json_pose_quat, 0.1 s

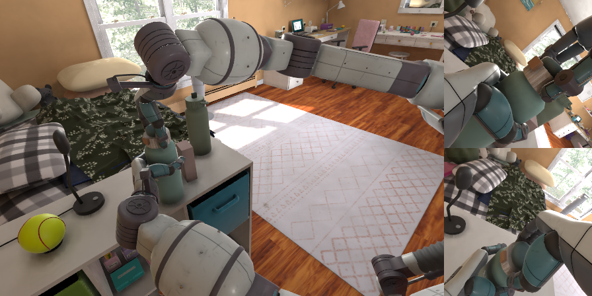R 935 -66 229, 0 1 -100, 60 -80 -1, 61, tips 19 16 153, 30 97 154, 6 97 154. L 920 -91 137, -45 -88 -16, -89 45 1, 55, tips 20 -21 152, 30 -97 153, 7 -94 154. Camera 690 455 540, 11 -82 -56, -99 -9 -6
{"right": {"position": [0.935, -0.066, 0.229], "rotation": [0.006, -0.948, -0.319, -0.003], "gripper": 0.061, "thumb": [0.019, 0.016, 0.153], "index": [0.030, 0.097, 0.154], "middle": [0.006, 0.097, 0.154]}, "left": {"position": [0.920, -0.091, 0.137], "rotation": [0.554, 0.401, -0.648, 0.335], "gripper": 0.055, "thumb": [0.020, -0.021, 0.152], "index": [0.030, -0.097, 0.153], "middle": [0.007, -0.094, 0.154]}}

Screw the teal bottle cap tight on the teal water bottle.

{"right": {"rotation": [0.003, -0.949, -0.316, -0.002], "gripper": 0.046, "thumb": [0.025, 0.036, 0.150], "index": [0.029, 0.085, 0.152], "middle": [0.006, 0.091, 0.153]}, "left": {"position": [0.920, -0.090, 0.137], "rotation": [0.548, 0.406, -0.647, 0.341], "gripper": 0.040, "thumb": [0.023, -0.048, 0.148], "index": [0.030, -0.079, 0.151], "middle": [0.007, -0.082, 0.149]}}
